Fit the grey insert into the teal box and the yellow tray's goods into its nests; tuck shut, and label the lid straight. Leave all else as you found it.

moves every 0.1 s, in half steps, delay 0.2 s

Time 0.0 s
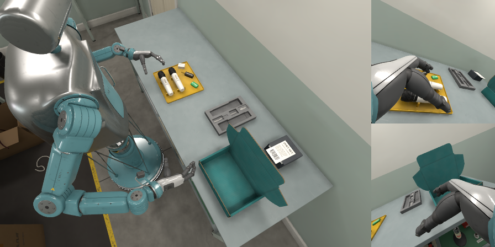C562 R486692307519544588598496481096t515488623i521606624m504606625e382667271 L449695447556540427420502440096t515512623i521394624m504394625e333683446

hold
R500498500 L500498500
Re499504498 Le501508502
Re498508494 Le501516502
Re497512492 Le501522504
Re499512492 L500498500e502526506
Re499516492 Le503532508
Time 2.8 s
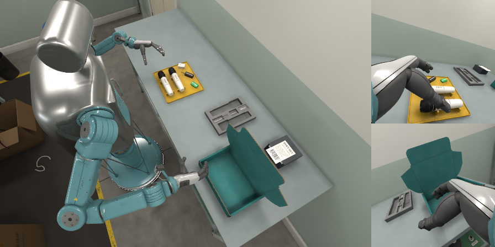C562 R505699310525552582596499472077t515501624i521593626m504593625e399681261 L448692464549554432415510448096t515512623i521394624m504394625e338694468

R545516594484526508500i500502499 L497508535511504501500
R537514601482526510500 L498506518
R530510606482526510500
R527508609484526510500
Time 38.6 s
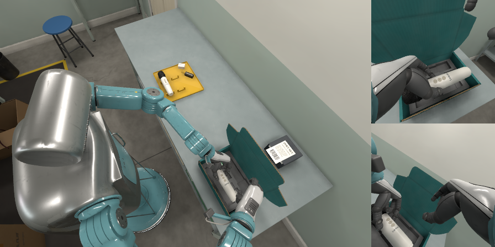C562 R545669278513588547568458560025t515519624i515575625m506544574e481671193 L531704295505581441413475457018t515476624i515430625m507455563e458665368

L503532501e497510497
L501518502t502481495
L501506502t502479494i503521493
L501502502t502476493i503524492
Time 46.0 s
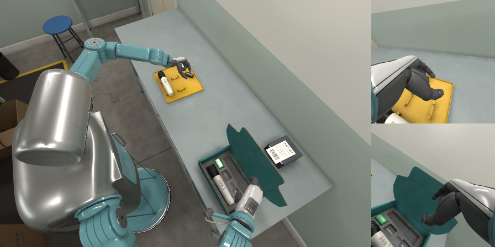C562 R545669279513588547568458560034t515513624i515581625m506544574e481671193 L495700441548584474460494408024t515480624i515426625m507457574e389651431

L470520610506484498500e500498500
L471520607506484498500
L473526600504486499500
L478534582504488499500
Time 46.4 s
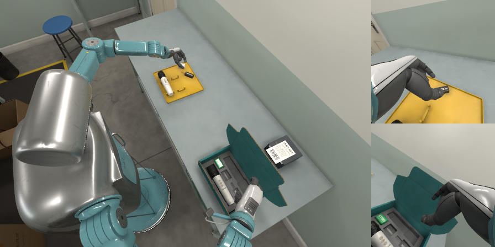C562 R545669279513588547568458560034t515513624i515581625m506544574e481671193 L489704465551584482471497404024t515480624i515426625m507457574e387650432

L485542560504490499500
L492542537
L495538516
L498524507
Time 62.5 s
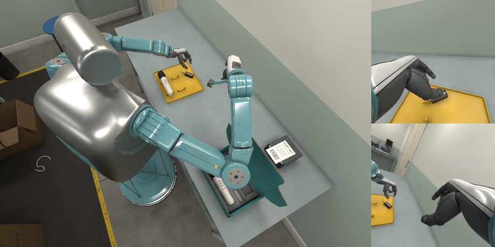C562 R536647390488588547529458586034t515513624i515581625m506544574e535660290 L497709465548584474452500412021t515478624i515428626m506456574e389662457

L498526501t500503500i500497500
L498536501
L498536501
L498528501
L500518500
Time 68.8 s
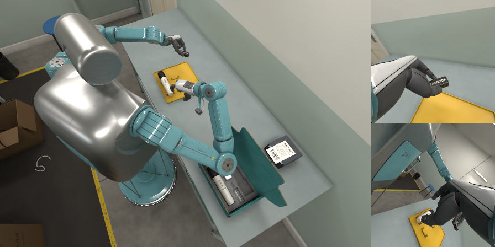C562 R484676384471592528420461546034t515513624i515581625m506544574e529683305 L490693475550584480462500407010t515472625i515437626m507456566e383654461

R452538540514464491500 Lm500500503
R455540547516466490500 Lt500498500
R456540556516466490500 Lt500496499
R460542567518468492500 Lt500495499i501505499
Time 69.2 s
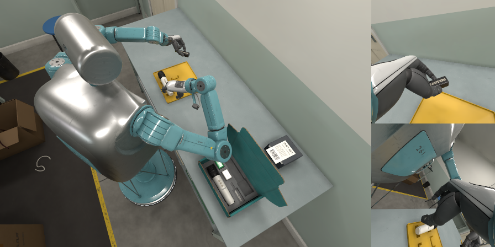C562 R474684392471591529409464519034t515513624i515581625m506544574e527689319 L490693475550584480463500407011t515472624i515436626m507456571e383654461

R461542577519468493500 Li501504499m500500499
R466542586519470493500
R471540595521472493500 Lt500496499
R478538601520476495500
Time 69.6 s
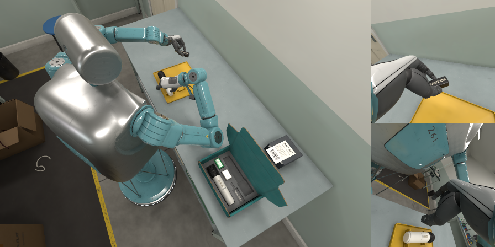C562 R466693406468589533405469493034t515513624i515581625m506544574e521693336 L490693475550584480463500407010t515472624i516437626m507456571e383654461

R483534605518478496500
R490532605518482496500 Li500505499m500500499
R493532602516484497500 Lt501495499
R495536590514488497500 Lm500500499
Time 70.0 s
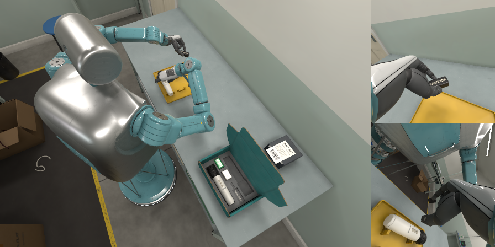C562 R461701428465586538407475472034t515513624i515581625m506544574e513692354 L490693475550584480463500407010t515472624i516437626m507456570e383654461

R497542571510492499500
R499544547508494499500 Lt501496499i501504499
R502540525
R501530510 Lt500497500i500503499m500500501
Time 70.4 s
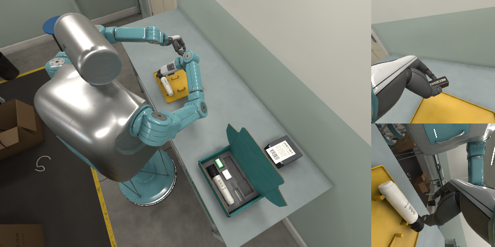C562 R460709445462583541410478461034t515513624i515581625m506544574e505686369 L490693475550584480463500407010t515472624i515437626m507456569e383654461

R501520504 Li500503499
Lt500496499
R500502500 Lt500496499
hold
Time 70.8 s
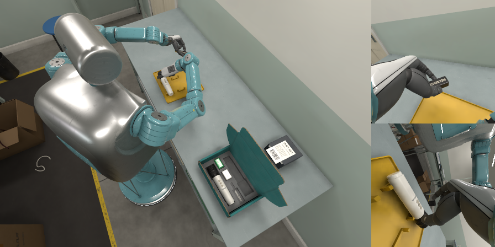C562 R460715447462582542411479460034t515513624i515581625m506544574e502686371 L490693475550584480462500407011t515473625i515437626m507456570e383654461

L500500500500498500500
Lt500495499i501505499
hold
R500502500 Lm500500499
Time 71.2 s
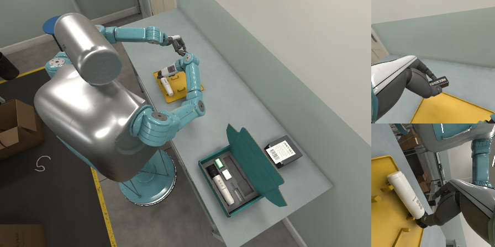C562 R460715447462582543410479461034t515513624i515581625m506544574e502686370 L490693475550584480463500407011t515472624i515437626m507456570e383654461

R500506500
R500512500 Li500504499
R499518498 Lt500496499
R501524497 Li500503499m499500501
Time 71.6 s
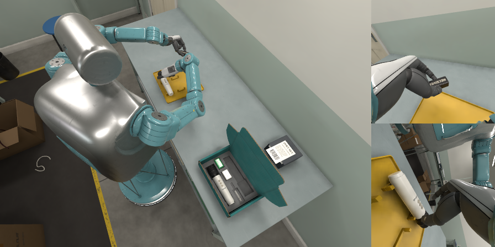C562 R460715447462582543410479461034t515513624i515581625m506544574e502687370 L490693475550584480463500407011t515472624i515437626m507456569e383654461

R501530497
R500534500
R500530500 Lt501495499i501505499
R500524500 Lt501494499i501506499m500500499
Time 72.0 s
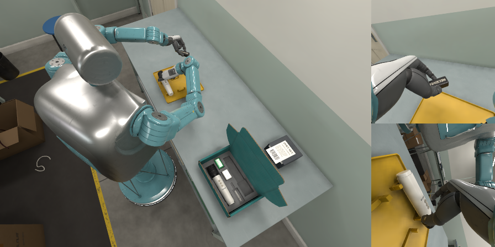C562 R460721447462582543410479461034t515513624i515581625m506544574e501688370 L490693475550584480463500407011t514472624i515436626m506456570e383654461

R500518500 Lt501493499i501507499m500500498
R500512500 Lt501494499m500500497
Lt501495499i501505498
Lt500496499i500504499m501500500
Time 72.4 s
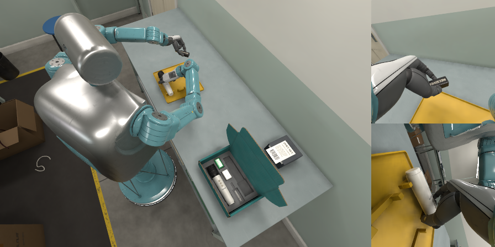C562 R460726447462582543410479461034t515513624i515581625m506544574e500689370 L490693475550584480463500407010t515472624i515437626m506456569e383654461

R500500500 Lt500497499i500503499m500500501
Lm500500502
Lm500500502
Rt500507500i500494500 Lt500498500m500500503
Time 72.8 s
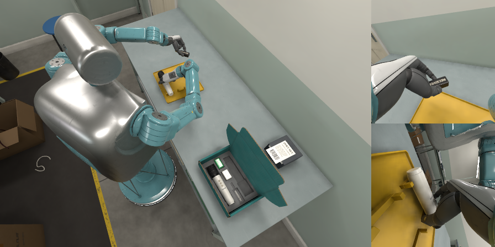C562 R460726447462582543410479461034t515513624i515581625m506544574e500689370 L490693475550584480463500407011t515472624i515436626m506456569e383654461

Rt500513500i500489500 Lt501497499
Rt500512500i500488500 Lt501496499m500500501
Rt500504499i500496500
Rt501514497i502486497m500500498 Lt500494499i501505499m500500499
Rt503527491i504474491m500500497 Li501506499m500500498
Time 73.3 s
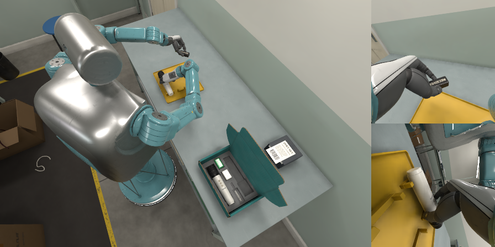C562 R460726447462582543410479461020t515523625i515572625m506544574e500689370 L490693475550584480463500407011t515472624i515437626m507456571e383654461

Rt503534487i505468487m500500497 Lt500494499m500500497
Rt503532488m500500497
Rt503532488i505468488m500500497 Lt500496499i500505498
Rt503531489i505469489m500500497 Li500504499m500500501
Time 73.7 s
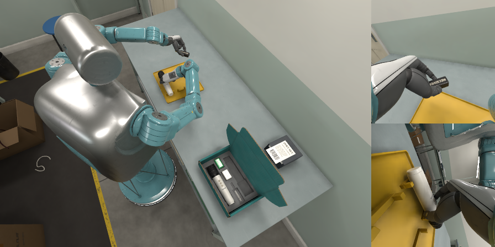C562 R460726447462582543410479461017t515525624i515570625m507544571e500689370 L490693475550584480463500407010t515472624i515437626m507456569e383654461

R500496500t502529490i505472490m500500497 L495496498501502502500t500497499i500503499
R500490500t502526492i502474491m500500497 L484492491503506503500m500500502
R499478498t501524492m500500497 L468486479507510508500t501497500
R500458500i503475492m500500497 L451480468510514511500t501495499i501504499
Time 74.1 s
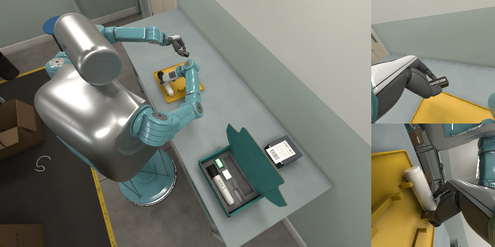C562 R460726447462582543410479461017t516525624i518571625m507544567e500689370 L489693474549585480462500407011t515472624i515437626m507456569e383654461

R500442494501500502500t502523493i504477493m500501498 L434480457514520516500t501494499i501506499
R502432482501502502500t502521494i503478494m500501498 L421488449517524519500i501505499m500500499e441470508
R505430465500504500500 L420498447519524519500t500495499e440474504
R507436440500506500500 L425506450519522517500t500496500i500504499e448484501
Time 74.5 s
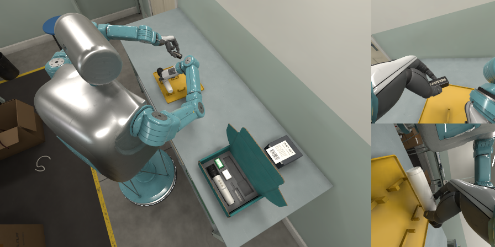C562 R460716446462582543410479461018t515525624i516571625m507545563e502688369 L478689467540590483452504413010t515472624i515437626m507456570e375650462

R512446418500506500500t502520494i504479494 L439512460513518514500t500497500e460492499
R515458402500508500500 L459512472510512509500i500503499m500500501
R519460396501510502500t501519495i503480494 L477508483505508507500
R523462395499512503500t501521494i502477493 L489506491501504504500t500497499m499500502
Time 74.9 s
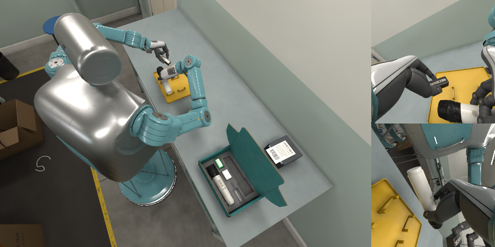C562 R462704433465582545408480465018t516525624i516571625m507545563e509691360 L463691458528595489439509421011t515472625i515437626m507456569e364647463

R530458397499514503500t501523493i502476492
R535456399500518500500t502523493 L501500502i500502499m500500502
R541452405500520500500
R550448413498522501500i504477493 Lt501497499i501503499
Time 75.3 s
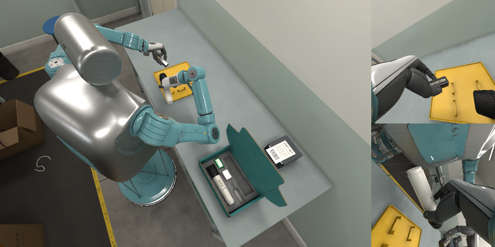C562 R468695411469582549406479475018t516524624i515570625m507545562e517694340 L461692457526596490437509423011t515472625i515437626m506456571e362647463

R560446422499526503500 Lt501494499i501506499m500500499
R567444430501530502500 Lt501491498i501509498m500500497
R571446442500530500500 Lt501489497i501511497
R570452452500530500500 Lt501490498i502510498m500500497
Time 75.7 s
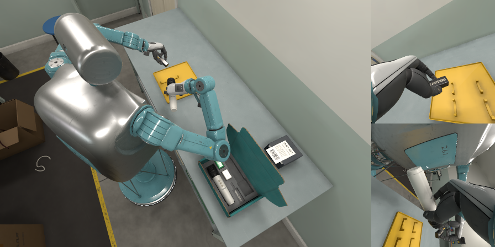C562 R479685393478582553403479492018t516524624i516570625m507545562e525690320 L461692457526596490437509423010t515472624i515437626m507456571e362647463

R560460466500524500500 Lt500492498i501508498m500500497
R545472478500518500500 Lt500493498i501507498m500500497
R528484488500512500500 Lt500495499i500506499m500500497
Lt501496499i501504499m500500499
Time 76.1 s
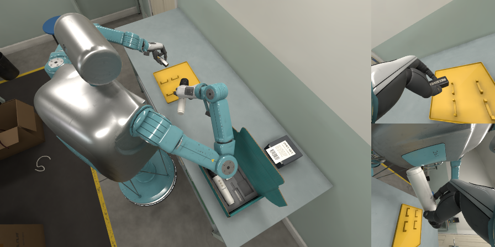C562 R492675384489582557403479511018t516524624i516570625m507545562e529682302 L461692457526596490437509423010t515471624i515437626m507456567e362647463

Lm500500501
Lt501497499i501503499m500500503
Li500503499m500500504
B499500499
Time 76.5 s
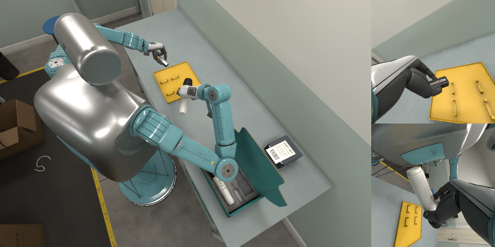C562 R494674383491582557403479514018t516524624i516570625m507545562e529680299 L461692457526596490437508423010t515472624i516437626m507456567e362647463

Lt500494499i500505499 B498497494
Lt500492499i501508498m500500499 B495493484
Lt500491499i501509498m500500497 B491489473
Lt500493499i501508498 B486485462
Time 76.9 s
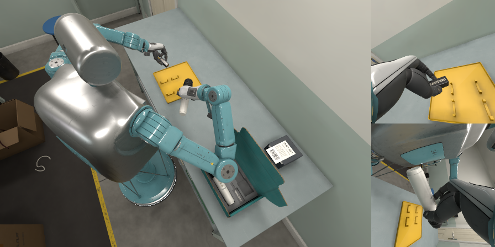C562 R495674381492582557403479515018t516524624i516570625m507545562e529680298 L463692456526596489436509423010t515472624i515436626m507456570e363647463

Lt501494499i501506499m500500497 B483481451
Lt501495499i501505499m500500499 B480478443
Lt501496499i501504499m499500501 B477475436
Lt500497499m499500503 B475473430
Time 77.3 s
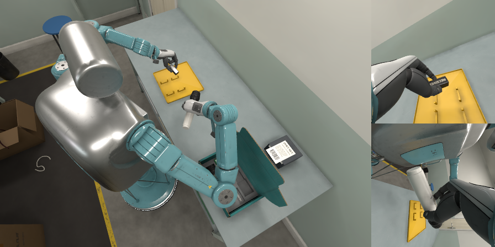C562 R502674361499582558406479528018t516524624i516570625m507545562e526680277 L479692439524596486427508432010t515471625i515437626m507456566e379647459

Li500503499 B474472425
Lt500497499m500500503 B473471423
B472470423
Lt500498499m500500502 B473471424
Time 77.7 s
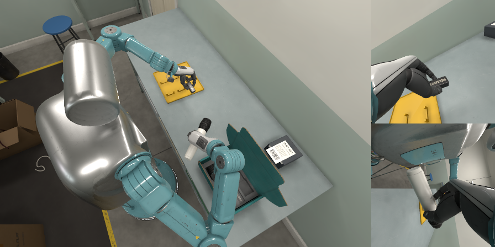C562 R508674324511582557414479547018t516524624i516570625m507545562e513680238 L502692405520596481414508450011t515472625i515436626m506456569e408647447

Lt500498500m500500502 B474472426
Lt500497499 B475473430
Lt501494499i501505499m500499500 B477476437
Lm500500498 B481479444
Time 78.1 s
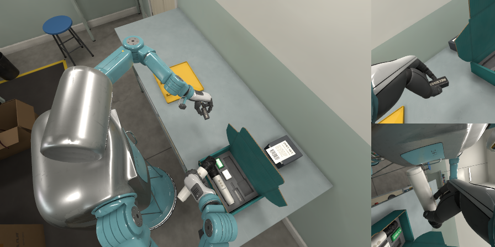C562 R505674284524582553427479566018t516524624i516570625m507545562e490680200 L518692364515596477405508471011t515473625i515436626m506457571e436647427

B484482453
Lt500496499 B487485463
Li500504499 B491489474
Lt500497499 B495494485
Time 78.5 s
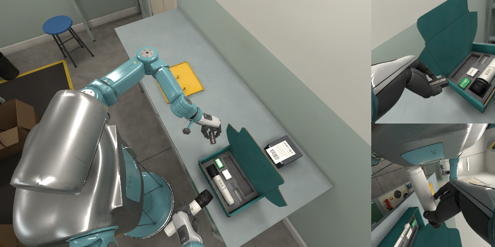C562 R497674258532582548439479576018t516524624i516570625m507545562e467680175 L523692335512596475401508486010t515472624i516436626m506456570e454647408

Li500503499
Lm500500501
Lt500495499i500504499
Lt501493499i501506499m500500499
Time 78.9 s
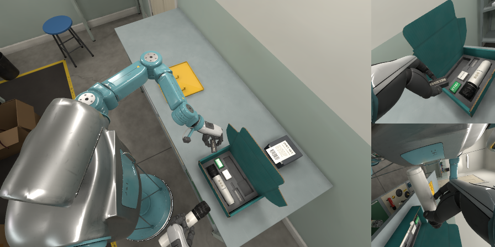C562 R495674252534582547442479579018t516524624i516570625m507545562e459680168 L524692327511596475401509490011t515472624i515437626m506457570e458647402

Lt501492498i501508498m500500497
hold
Lt500495499i500506498m500500497
Li501505499m500499499
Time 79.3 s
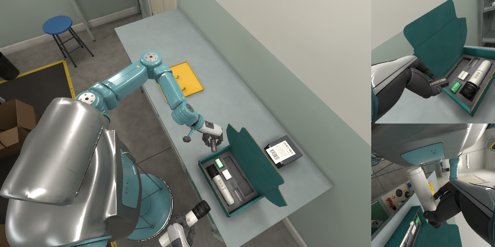C562 R495674252534582547442479579018t516524624i516570625m507545562e460680168 L524692328511596475401509490010t515471624i515437626m506456569e458647402

Lt500496499
Lm500500501
Li500504499
R501492497 L506496492498498501500t500496500m500500502
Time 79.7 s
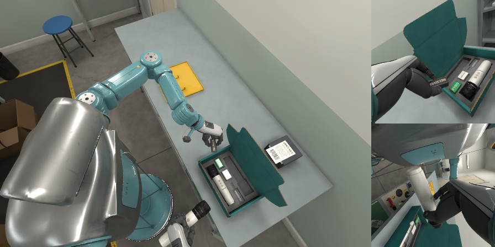C562 R495674252534582547442479579018t516524624i516570625m507545562e460680168 L524692328511596475401509490011t515472624i516437626m507456567e458647402

R502482495 L512492479496496501500m500500502
R506468492 L522488461492492501500
R508456487 L534488444489488499500t501497499i501503499m500500502
R509450484 L545490427485484501500
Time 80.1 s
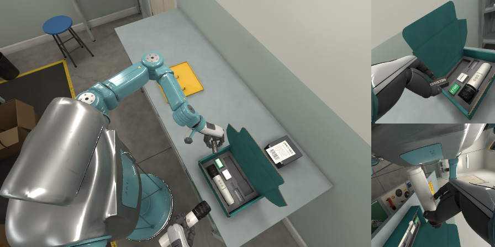C562 R495672251534582547442479579018t516524624i516570625m507545562e460679168 L525691325511596473401508488011t515472625i515437626m507456569e460647401

R509450484 L551494415483480500500m500500502e561510424
R508460487 L553502410481478500500t500496499e558514417
R507472489 L555510407480480498500t500494499i500505499e550522413
R504484494 L553522410480480498500t500492498i500507498m500500498e541532410
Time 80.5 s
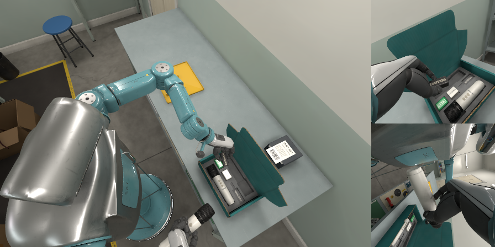C562 R497662248534582547442479579018t516524624i516570625m507545562e465673167 L535689309514592464403505475011t515472624i516437626m507456571e471649388

L552530412482480498500m500500497e532536409
L545544423484480497500t501494499m500500497e523540414
L538558434486484496500m500500497e512542424
L528570452490488495500i501506499e503544442
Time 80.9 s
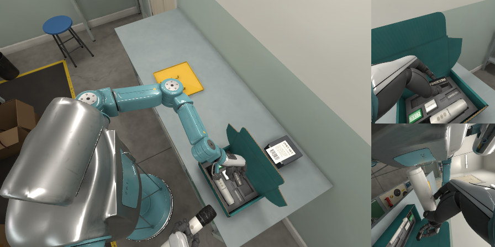C562 R498659247534582546442479579018t516524624i516570625m507545562e467671166 L546694290520587455408501461010t515471624i515437626m507456569e479654369

L517574471492492496500t500494499
L508574487t500495499i501505499
L503566497t500496499i501504499m500500501
L500552500m500500502
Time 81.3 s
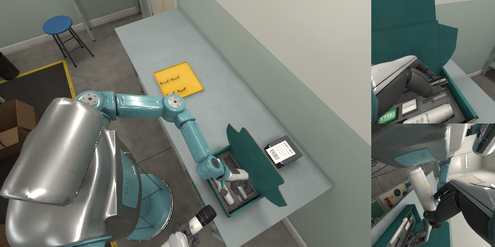C562 R498659247534582547442479579018t516524624i516570625m507545562e467671166 L551708280525583451411500454010t515472625i515437626m507456567e481663356

L498536501t500497499i500503499m500500503
L500520500
L500510500i500503499m499500502
L500504500t500496499i500504499
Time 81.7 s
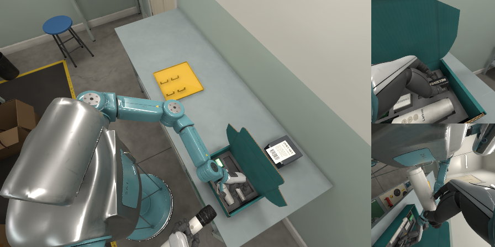C562 R498659247534582547442479579018t516524624i516570625m507545562e467671166 L551718280525583451411500454011t515472624i515436626m507456569e479669354

Lt501494499i501506499
Lt501493499i501507499m500500498
Rt503523493i502476492 Li501507498m500500497
Lt501495499i501506498
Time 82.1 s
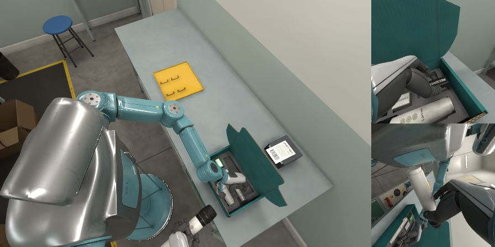C562 R498659247534582547442479579018t516524624i516570625m507545562e467671166 L551719280526583451411500454010t515472624i515436626m506456570e478670354

L501500502t500496499i500504499
L501504502499500498500t500497499i500503499m500500501
L499506503m500500502
Rt501522494i504477493 L498510501497502497500i500503499e498502505
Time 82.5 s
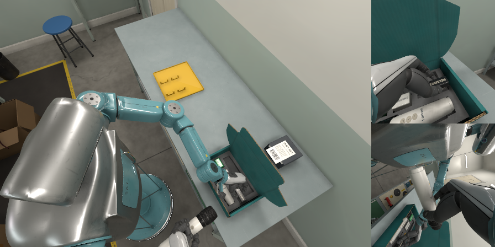C562 R498659247534582547442479579018t517524624i514570625m507545562e467671166 L552719280526583451411500454010t515472625i515437626m506456568e478670354

L498514501t501495499i501504499m500500502
L499516503497502497500t501493499i501507499m501500500
L499516503t501492498i501508498m500500498
L501514502m500500497
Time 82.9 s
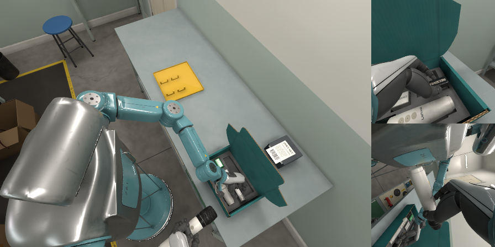C562 R498659247534582547442479579018t517524624i515570625m507545562e467671166 L551721280527582449411501455010t515472624i515436626m506457570e478671355

Rt500522494i503478494 L500510500t501494499i501506499
L499508498t500495499i500504499
R500498500498500501500 Lt500496499
Rt500521494i503479493 Lt500497499i501504499m500500501
